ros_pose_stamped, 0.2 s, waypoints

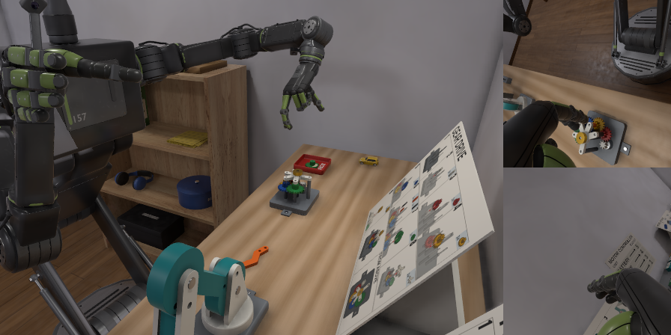R 538 -247 428, 95 32 -2, 32 -92 23, 96, tips 15 -12 123, 21 106 124, 4 106 125, -13 107 122, -28 104 102. L 467 389 208, 31 13 -94, 40 88 25, 96, tips 15 12 123, 24 -106 124, 6 -107 125, -10 -40 66, -21 -39 60. Base. Camera 878 -458 491, -52 74 -43, 82 57 -1
right_pose: {position: {x: 0.5380, y: -0.2469, z: 0.4283}, orientation: {x: -0.687, y: -0.197, z: -0.698, w: 0.032}}
right_gripper: {position: 0.0960}
right_thumb: {thumb_x: 0.0150, thumb_y: -0.0120, thumb_z: 0.1231}
right_index: {index_x: 0.0211, index_y: 0.1056, index_z: 0.1242}
right_middle: {middle_x: 0.0039, middle_y: 0.1062, middle_z: 0.1253}
right_ring: {ring_x: -0.0125, ring_y: 0.1067, ring_z: 0.1216}
right_little: {little_x: -0.0281, little_y: 0.1044, little_z: 0.1022}
left_pose: {position: {x: 0.4667, y: 0.3893, z: 0.2077}, orientation: {x: 0.225, y: 0.959, z: 0.098, w: 0.141}}
left_gripper: {position: 0.0960}
left_thumb: {thumb_x: 0.0153, thumb_y: 0.0121, thumb_z: 0.1230}
left_index: {index_x: 0.0241, index_y: -0.1057, index_z: 0.1240}
left_middle: {middle_x: 0.0058, middle_y: -0.1067, middle_z: 0.1255}
left_ring: {ring_x: -0.0099, ring_y: -0.0399, ring_z: 0.0663}
left_little: {little_x: -0.0212, little_y: -0.0392, little_z: 0.0597}
base: {forward: 0.0000, left: 0.0000, turn_left: 0.000}

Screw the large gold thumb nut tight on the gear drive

finished: true
